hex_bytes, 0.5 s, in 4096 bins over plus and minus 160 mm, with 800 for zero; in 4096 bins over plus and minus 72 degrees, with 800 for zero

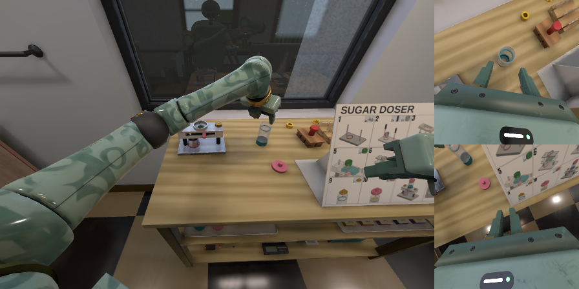R 307 221 169, 8 87 48, 98 1 -19, 14. L 170 281 464, 38 82 43, 77 -2 -64, 55. Base. Camera 438, 0 67 75, 100 0 0

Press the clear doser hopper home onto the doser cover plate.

800800800800800800DF07CF7DEAE78027EB800511800800800
